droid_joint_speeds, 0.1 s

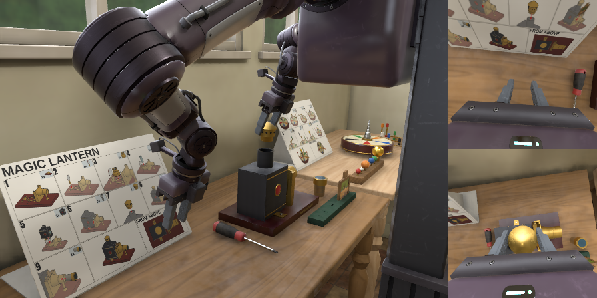R joints 81 69 -103 137 -67 -38 -26, 376 -224 1070, 39 -1 -92, -4 -100 -1, 57. L joints 23 62 -66 120 -44 -52 -64, 350 198 934, 31 -3 -95, 0 -100 3, 37. Torso joints 921. Base. Camera -179 750 1292, 57 -78 -25, -81 -59 2

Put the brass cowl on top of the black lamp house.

[-0.10, -0.28, -0.02, 0.07, -0.15, -0.19, 0.30, 0.57, 0.00, -0.01, 0.00, 0.01, -0.01, -0.02, 0.01, 0.67, 0.000, 0.000, 0.000, 0.00]
